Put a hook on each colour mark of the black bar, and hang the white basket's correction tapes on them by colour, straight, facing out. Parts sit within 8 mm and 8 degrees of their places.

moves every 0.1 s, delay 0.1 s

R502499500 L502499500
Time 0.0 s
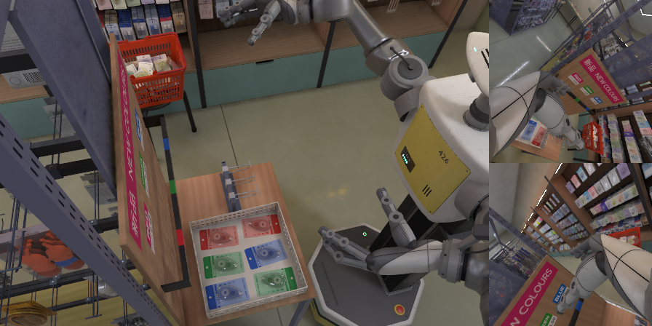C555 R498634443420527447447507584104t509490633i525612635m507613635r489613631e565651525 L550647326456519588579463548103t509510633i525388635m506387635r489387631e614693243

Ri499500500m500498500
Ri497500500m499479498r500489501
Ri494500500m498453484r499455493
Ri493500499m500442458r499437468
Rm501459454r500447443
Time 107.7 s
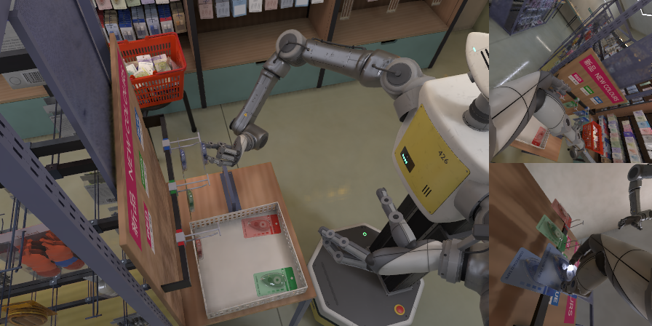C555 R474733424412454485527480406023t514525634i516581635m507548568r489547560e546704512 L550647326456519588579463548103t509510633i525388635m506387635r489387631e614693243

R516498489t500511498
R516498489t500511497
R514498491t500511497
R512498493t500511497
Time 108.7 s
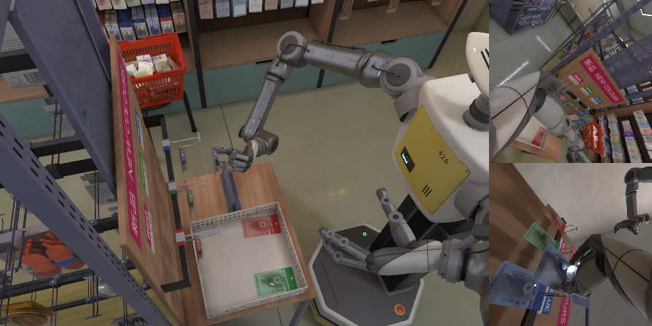C555 R481733418412454485527480406023t514525634i516581635m507548568r489546560e546705512 L550647326456519588579462548103t509510633i525388635m506387635r489387631e614693243

R491500510500500499500t499511498
R486500514t499511497
R484501516500501498500t499511497
R485501511t499511497
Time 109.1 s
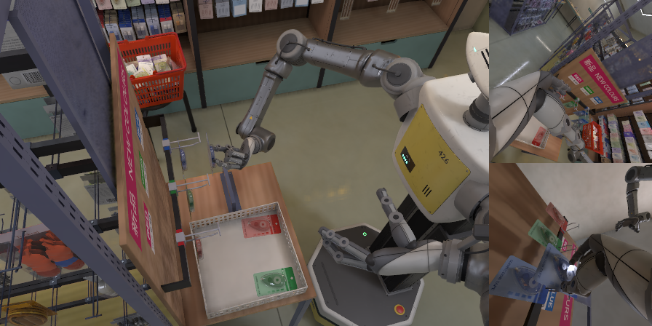C555 R476733423412455485526479406023t514525634i516581635m507548568r489546560e546703513 L550647326456519588579462548103t509510633i525388635m506387635r489387631e614693243

R487501504t499511498
R490501500t499511498
R493502498t499511498
R495502498t499512498
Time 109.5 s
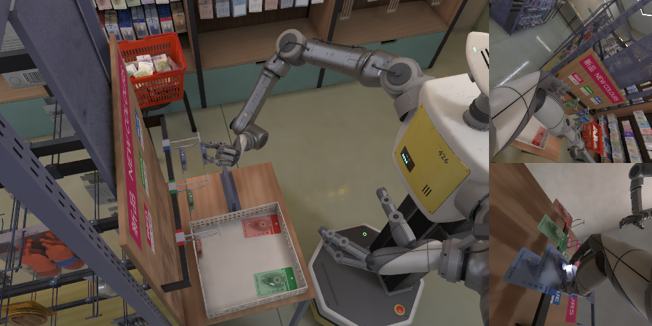C555 R471734425411456486526479406023t514525634i516581635m507548568r489546560e545704511 L550647326456519588579462548103t509510633i525388635m506387635r489387631e614693243

R496502499t499512498
R498500500t499512498
R500499500t499511498
Rt499511498
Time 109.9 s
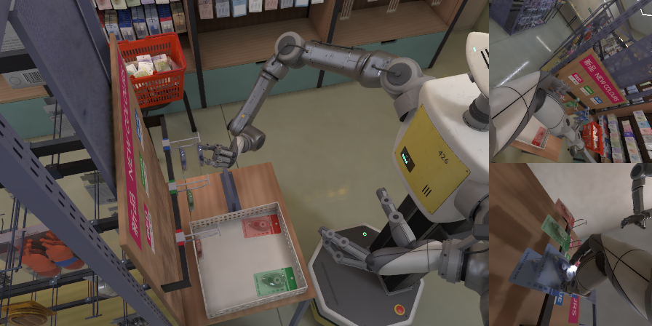C555 R469735424411456486526479406023t514525634i516581635m507548568r489546560e544704510 L550647326456519588579462548103t509510633i525388635m506387635r489387631e614693243

Rt499511497
Rt499512497
R501498500t499512497
Rt499511498
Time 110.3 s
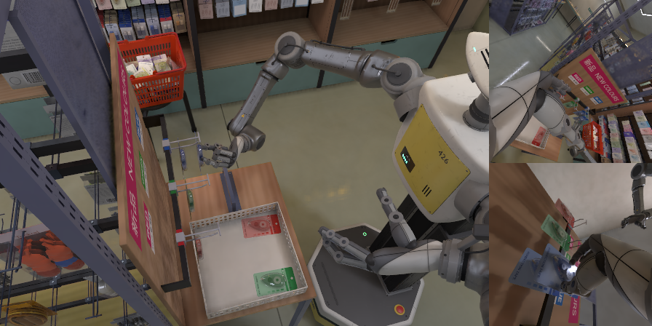C555 R469735424411456486526479406023t514525634i516581635m507548568r489546560e544704510 L550647326456519588579462548103t509510633i525388635m506387635r489387631e614693243

R500498500t499511498
R499498500t499511498
R499499500t499512498
R499500500t499512498
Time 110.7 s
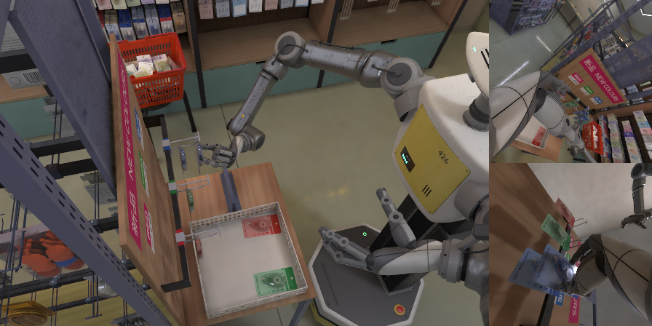C555 R468735424411456486526479406023t514525634i516581635m507548568r489546560e544704510 L550647326456519588579462548103t509510633i525388635m506387635r489387631e614693243

Rt499511498
Rt499511497
Rt499511497
Rt499511497
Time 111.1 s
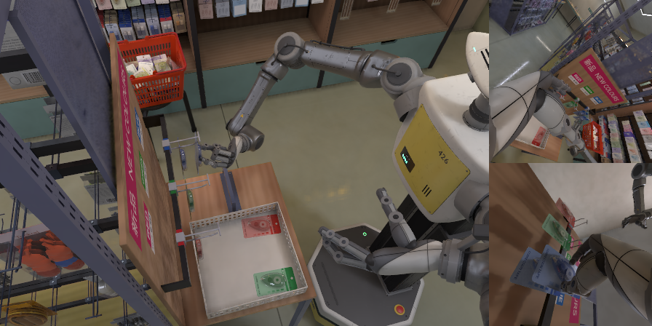C555 R468735424411456486526479406023t514525634i516581635m507548568r489546560e544704510 L550647326456519588579462548103t509510633i525388635m506387635r489387631e614693243

Rt499511498
R503498500t499511498
R506496501t499511498
R509496502t499512498
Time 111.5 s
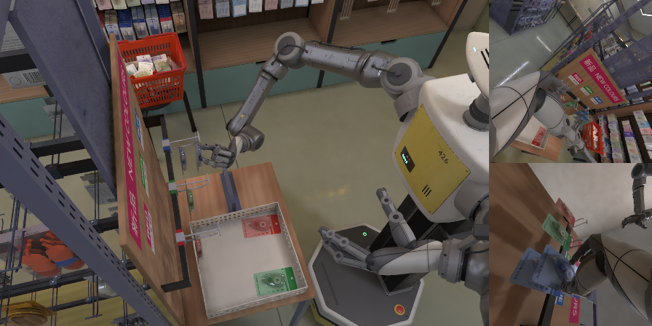C555 R468735424411456486526479406023t514525634i516581635m507548568r489547560e544704510 L550647326456519588579462548103t509510633i525388635m506387635r489387631e614693243

R512497502t499512498
R514497498t499512498
R516497493t499511498
R517498490t499511497
